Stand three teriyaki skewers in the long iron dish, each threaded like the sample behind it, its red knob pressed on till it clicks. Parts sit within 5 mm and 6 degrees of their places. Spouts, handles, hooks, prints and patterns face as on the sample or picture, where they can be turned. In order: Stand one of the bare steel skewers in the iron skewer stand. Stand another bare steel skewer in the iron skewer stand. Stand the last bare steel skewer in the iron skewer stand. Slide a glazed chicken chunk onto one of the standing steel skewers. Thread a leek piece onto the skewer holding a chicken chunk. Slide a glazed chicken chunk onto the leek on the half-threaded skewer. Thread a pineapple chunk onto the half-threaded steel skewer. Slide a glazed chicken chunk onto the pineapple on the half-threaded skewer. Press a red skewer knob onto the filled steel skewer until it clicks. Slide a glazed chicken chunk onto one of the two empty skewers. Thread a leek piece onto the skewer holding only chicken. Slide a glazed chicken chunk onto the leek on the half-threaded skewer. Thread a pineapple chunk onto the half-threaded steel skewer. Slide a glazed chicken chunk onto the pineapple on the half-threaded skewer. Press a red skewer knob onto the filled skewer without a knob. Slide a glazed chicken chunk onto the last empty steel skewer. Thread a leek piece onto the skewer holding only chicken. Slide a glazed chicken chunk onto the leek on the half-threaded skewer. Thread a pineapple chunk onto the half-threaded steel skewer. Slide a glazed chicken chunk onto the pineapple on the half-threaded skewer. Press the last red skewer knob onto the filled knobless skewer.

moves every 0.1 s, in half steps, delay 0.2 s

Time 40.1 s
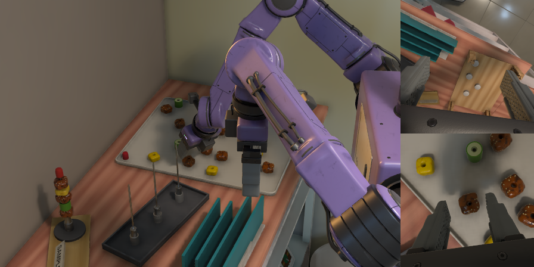C534 R482758615470584545583500556048e541640598 L516673477500600500490500401094e550637402

hold
hold
R498518506
R498536510
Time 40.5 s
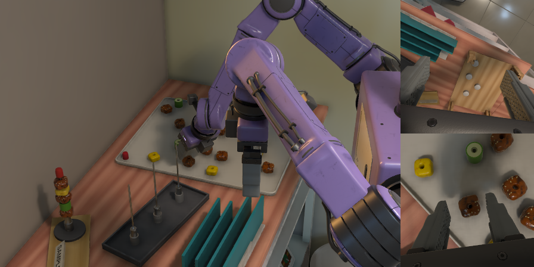C534 R482758615470584545583500556048e541640598 L516673477500600500490500401094e550637402

R495546514
R494544512
R496532508
hold
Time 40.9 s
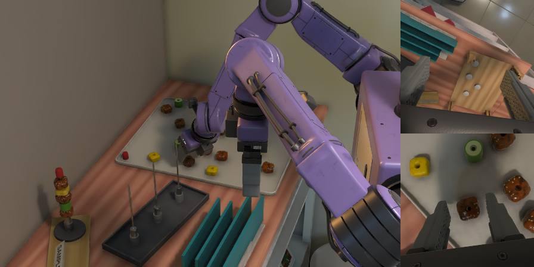C534 R481763617470584545583500556048e538644598 L516673477500600500490500401094e550637402

hold
R500500500
hold
hold
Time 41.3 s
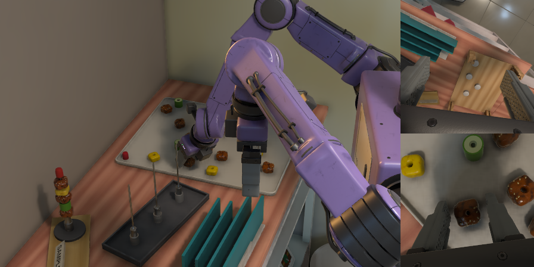C534 R481766618470584545583500556048e537646598 L516673477500600500490500401094e550637402

R500500500500502500483
hold
hold
hold
